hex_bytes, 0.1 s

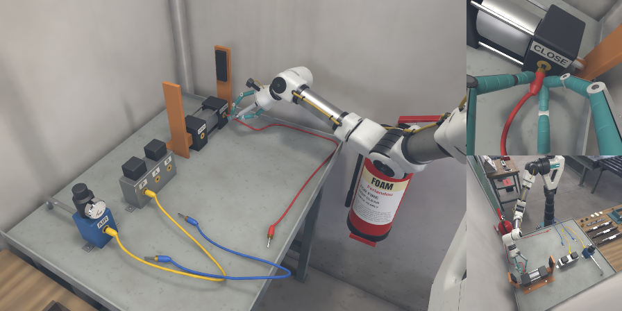R -19 710 1054, -68 64 34, 50 7 86, 5, tips 0 -20 197, 2 2 199, -4 1 199. Base. Camera 763, -2 65 76, 100 2 0

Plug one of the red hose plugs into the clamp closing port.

80C7FC81B84080684A92D800800800800800800800800800800800800
